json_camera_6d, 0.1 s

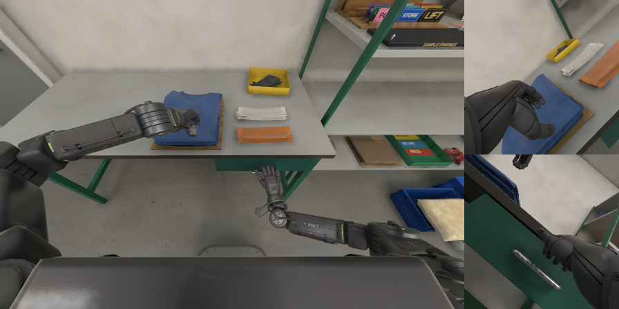R 142 92 708, -12 -34 93, -8 -93 -35, 0, tips 54 80 67, 19 67 88, 4 70 93, -11 66 89, -27 57 76. L -133 -94 557, 12 41 90, -14 91 -40, 38, tips 13 -14 104, 18 -64 105, 3 -65 105, -11 -65 102, -23 -67 92. Base. Head 0 54. Camera 684, 0 -58 -82
{"right": {"position": [0.142, 0.092, 0.708], "rotation": [-0.990, 0.114, -0.081, -0.079, -0.935, -0.346], "gripper": 0.000, "thumb": [0.054, 0.080, 0.067], "index": [0.019, 0.067, 0.088], "middle": [0.004, 0.070, 0.093], "ring": [-0.011, 0.066, 0.089], "little": [-0.027, 0.057, 0.076]}, "left": {"position": [-0.133, -0.094, 0.557], "rotation": [0.983, 0.082, -0.163, -0.141, 0.908, -0.395], "gripper": 0.038, "thumb": [0.013, -0.014, 0.104], "index": [0.018, -0.064, 0.105], "middle": [0.003, -0.065, 0.105], "ring": [-0.011, -0.065, 0.102], "little": [-0.023, -0.067, 0.092]}, "base": [0.000, 0.000, 0.000], "head": [-0.002, 0.951]}

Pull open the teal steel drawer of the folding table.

{"right": {"position": [0.142, 0.086, 0.727], "rotation": [-0.990, 0.115, -0.080, -0.072, -0.909, -0.410], "gripper": 0.000, "thumb": [0.053, 0.081, 0.066], "index": [0.019, 0.068, 0.089], "middle": [0.004, 0.070, 0.093], "ring": [-0.011, 0.065, 0.089], "little": [-0.027, 0.057, 0.076]}, "left": {"position": [-0.133, -0.093, 0.557], "rotation": [0.983, 0.081, -0.164, -0.141, 0.908, -0.395], "gripper": 0.038, "thumb": [0.013, -0.014, 0.104], "index": [0.018, -0.064, 0.105], "middle": [0.003, -0.065, 0.105], "ring": [-0.011, -0.065, 0.102], "little": [-0.023, -0.066, 0.092]}, "base": [0.000, 0.000, 0.000], "head": [-0.001, 0.951]}
